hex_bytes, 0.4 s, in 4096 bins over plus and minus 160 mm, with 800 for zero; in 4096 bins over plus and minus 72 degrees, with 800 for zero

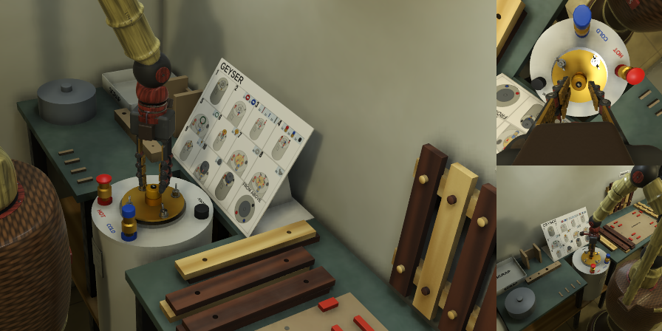R -161 885 1308, 1 100 -4, -97 2 25, 40. Base. Camera 986, 4 54 84, 100 -7 0

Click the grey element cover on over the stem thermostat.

586ACB6737FD808768AA8800800800
